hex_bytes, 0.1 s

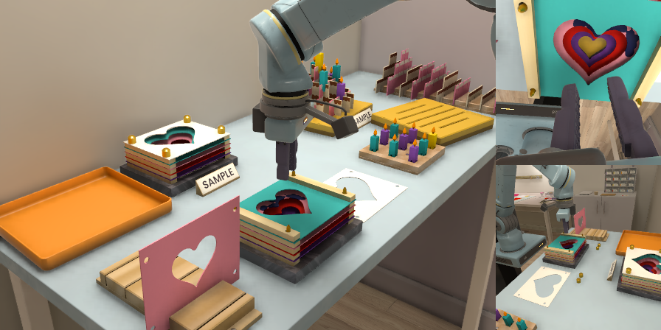R 47 337 702, 0 100 0, 37 0 93, 24. Base. Camera 1264, -1 42 91, 100 2 0

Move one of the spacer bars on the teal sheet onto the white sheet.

8057538117F980A8F8A9B800800800
